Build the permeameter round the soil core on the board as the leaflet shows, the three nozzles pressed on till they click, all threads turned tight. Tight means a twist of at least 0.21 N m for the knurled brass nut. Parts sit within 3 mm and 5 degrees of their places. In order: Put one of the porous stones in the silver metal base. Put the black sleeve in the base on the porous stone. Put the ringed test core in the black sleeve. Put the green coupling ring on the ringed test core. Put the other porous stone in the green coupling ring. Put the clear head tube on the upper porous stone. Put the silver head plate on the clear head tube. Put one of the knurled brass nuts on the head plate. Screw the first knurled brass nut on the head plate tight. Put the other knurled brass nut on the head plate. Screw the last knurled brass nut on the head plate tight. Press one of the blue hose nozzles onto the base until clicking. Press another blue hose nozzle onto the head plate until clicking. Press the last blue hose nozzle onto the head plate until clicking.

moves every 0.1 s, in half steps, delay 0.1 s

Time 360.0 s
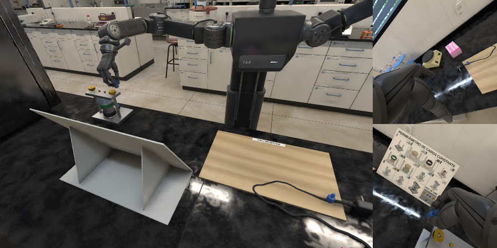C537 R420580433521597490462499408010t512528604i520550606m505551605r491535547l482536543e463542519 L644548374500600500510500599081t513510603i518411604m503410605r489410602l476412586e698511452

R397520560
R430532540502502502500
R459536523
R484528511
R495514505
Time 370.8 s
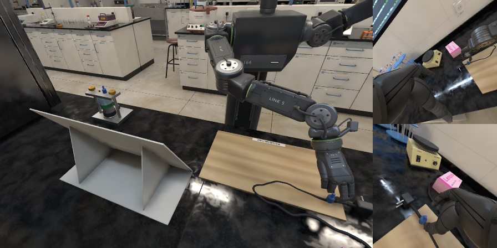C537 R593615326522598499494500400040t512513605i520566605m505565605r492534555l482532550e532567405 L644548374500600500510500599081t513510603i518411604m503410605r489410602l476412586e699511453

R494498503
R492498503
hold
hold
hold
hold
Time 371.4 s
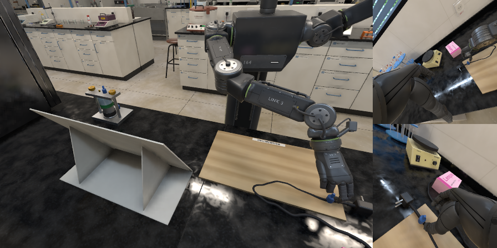C537 R592615326522597499494500400040t512513605i520566605m505565605r492534555l482532550e532567405 L644548374500600500510500599081t513510603i518411604m503410605r489410602l476412586e699511453

R501510504t500505500i500495500m500496500
R503524504m500495500
R507540503500498498500t500505500i500495500
R509550503t500505500i500494500m500495500
R509546503t500504500i500495500m500495500
R507538505t500504500i499494500m500495500
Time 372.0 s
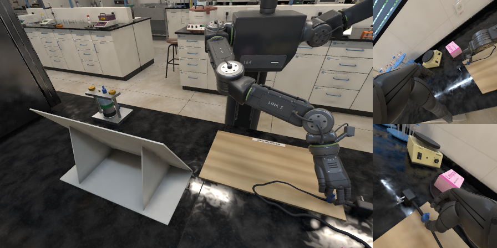C537 R593621326523597499494500400028t513519605i520559605m505560605r492534555l482532550e534569406 L644548374500600500510500599081t513510603i518411604m503410605r489410602l476412586e699511452

Rt500505500i499494500m500495500
R501510504t500505500i500494500m500495500
Rt500505500i500494500m500495500
Rt500505500i500494500m500495500
Rt500500499i500499499m500495500
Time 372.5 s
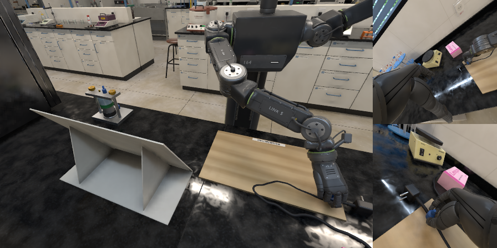C537 R594626326523597499495500400014t513525605i520551606m505552605r492534555l482532550e536572407 L644548374500600500510500599081t513510603i518411604m503410605r489410602l476412586e699511452

Rt500500499m500495500
Rt501507498i499495498m500499499
Rt501514497i499492499m500498498r500500499l500501499
Rt501516497i499492499m500498498r500500497l501500498
Rt501514497m500496498l501500498
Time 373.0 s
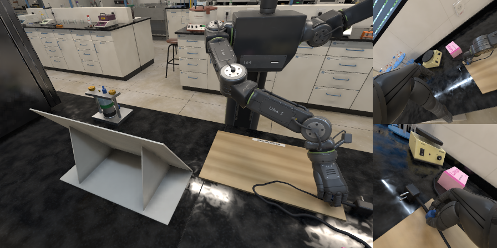C537 R595626326523597499495500400012t513525605i520550606m505549605r492534555l482533550e536572407 L644548374500600500510500599081t513510603i518411604m503410605r489410602l476412586e698511452

Ri498491497l501500498
Rm500495498r500500498l501500498
Rt503513496r500500498
Rt503514495i497490496r500500498l500500498
Rt503516495m499494497r500500498l500500498
Rt503516494i497489496r500500498
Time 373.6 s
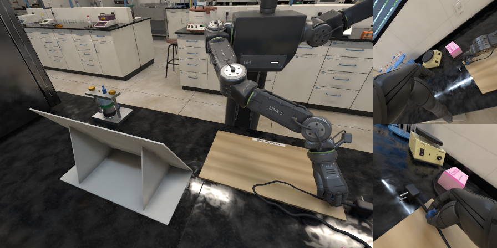C537 R595626326523597499495500400010t512527605i521550606m505549605r492534551l483533546e536572407 L644548374500600500510500599081t513510603i518411604m503410605r489410602l476412586e698511452

R495488505t503517494r500501498l500501498
R489468508500502500500r500501498
R466444516
R430424532500504500500e395470492
R394420546500504500500e356468502
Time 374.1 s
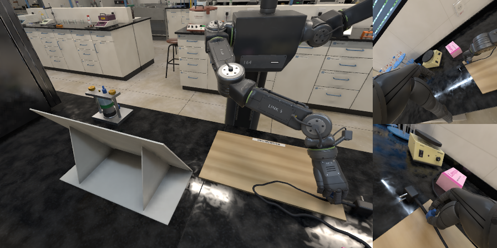C537 R593622326523597499494500400010t512527605i520550606m505549605r492534548l482534543e533571406 L644548374500600500510500599081t513510603i518411604m503410605r489410602l476412586e698511452

R364426560500506500500e336468516
R349436568502506500500
R342444574502508500500
R340448574502508500500
R338450574502508500500
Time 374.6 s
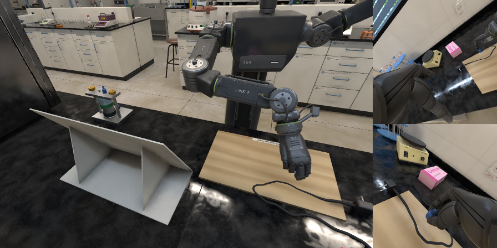C537 R569608337523597497490499401010t512527605i520550606m505549605r492534548l482534543e502566410 L644548374500600500510500599081t513510603i518411604m503410605r489410602l476412586e699511453

R338452572502508502500e365474586
R338452574502508502500e374466595
R338452572502508500500
R338452574502508500500
R338452574502508500500
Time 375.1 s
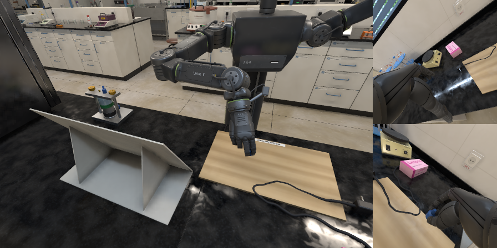C537 R537599351523597495484499401010t512527605i520550606m504549605r492534548l482534543e474561428 L644548374500600500510500599081t513510603i518411604m503410605r489410602l476412586e699511453

R339454576502508502500
R341456578502508502500
R341458580502508500500
R342462584502508500500
R343464590502508500500
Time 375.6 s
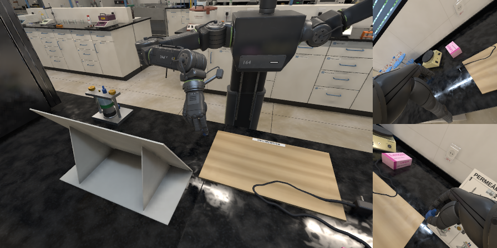C537 R506590365522597494478499402010t512527605i520550606m504549605r492534548l482534543e457555453 L644548374500600500510500599081t513510603i518411604m503410605r489410602l476412586e699511452

R345468593500510500500
R348472599500510500500
R351474602500510502500t504516495i498487495m500495498r500501499l500501500
R354478606502510502500e506474629
R358482607502508502500e514480619
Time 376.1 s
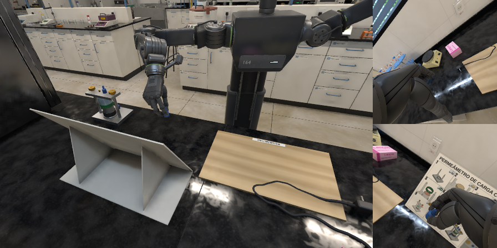C537 R475584383522597493472499404010t512527605i520550606m504549604r492535548l482534543e452549482 L644548374500600500510500599081t513510603i518411604m503410605r489410602l476412586e699511452

R358486609500508500500e521484610
R361488611500508500500e523492600
R359488613500508500500
R361490615500508500500
R361490615500508500500
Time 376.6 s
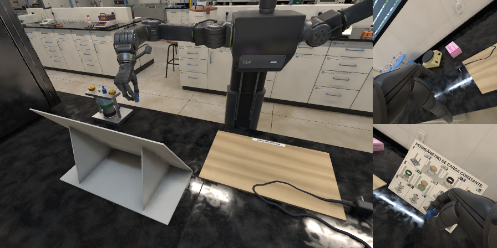C537 R446581405522597492467499406010t512527605i521550606m505548604r492535547l482535543e456546504 L644548374500600500510500599081t513510603i518411604m503410605r489410602l476412586e698511452

R361490613500508502500
R361488613502506502500
R361490613502506502500
R363494613
R372502607500504502500
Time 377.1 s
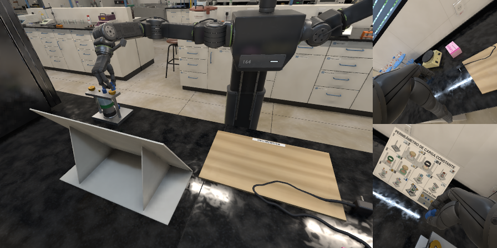C537 R418579427522597491462500407010t512527605i521550606m504548604r492535547l482535543e459546513 L644548374500600500510500599081t513510603i518411604m503410605r489410602l476412586e698511452

R388514594500504502500
R413526574
R443534548
R470532525
R488520512
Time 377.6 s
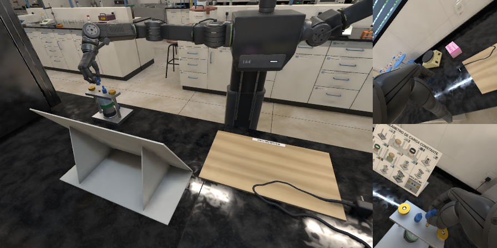C537 R397583445522597490460499408010t512527605i521550606m504548604r492535547l482535543e458547509 L644548374500600500510500599081t513510603i518411604m503410605r489410602l476412586e699511452

hold
hold
hold
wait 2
R504498499
R506498499i496487495m501496499r499501500l500500499
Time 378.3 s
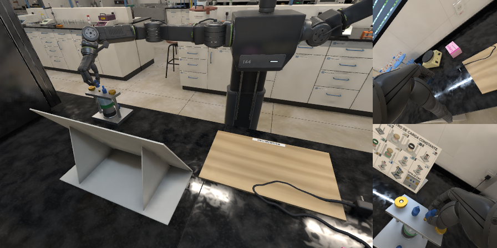C537 R395585446521597491460500408010t512527605i521550606m504548604r492535547l482535543e457548508 L644548374500600500510500599081t513510603i518411604m503410605r489410602l476412586e698511452

hold
hold
hold
hold
hold
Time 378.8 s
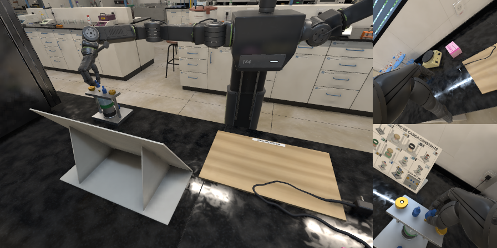C537 R395585446521597491460500408010t513526605i520550606m506548605r491536547l482535542e457548508 L644548374500600500510500599081t513510603i518411604m503410605r489410602l476412586e698511452

hold
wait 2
R503500504499500506500
R505504503498500511500
R505512503498500513500
R504520501497500509500
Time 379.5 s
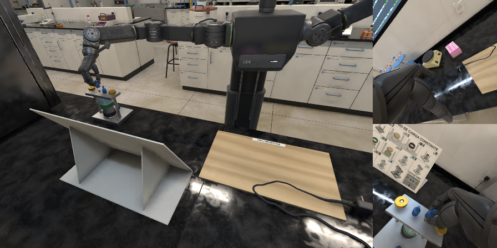C537 R395586446518598490460498408010t513526605i520550606m506548605r491536547l482535542e458548509 L644548374500600500510500599081t513510603i518411604m503410605r489410602l476412586e698511452

R502522502
R502522502
hold
hold
hold
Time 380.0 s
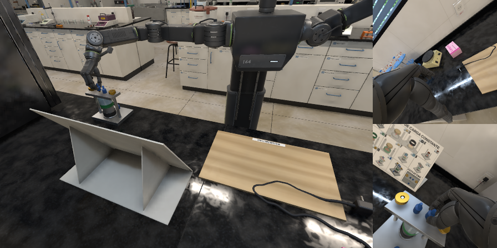C537 R395590446515598489460496408010t513526605i520550606m506548605r491536547l482535542e459549511 L644548374500600500510500599081t513510603i518411604m503410605r489410602l476412586e698511452

hold
hold
hold
hold
Rt503523491i497484494m499493497l500500501
Rt503526489i497483492m499492496
